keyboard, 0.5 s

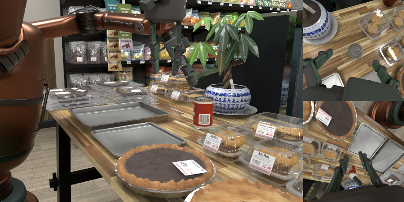R 38 66 757, 3 98 22, -95 -4 31, 41. L 162 153 1031, 49 87 -8, -17 0 -99, 138. Camera 319, 0 21 98, 100 -1 0

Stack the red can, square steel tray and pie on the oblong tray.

R> d7 f5 w1 i1 q4 l1 x1 L> d20 f12 s9 k1 e3 l2
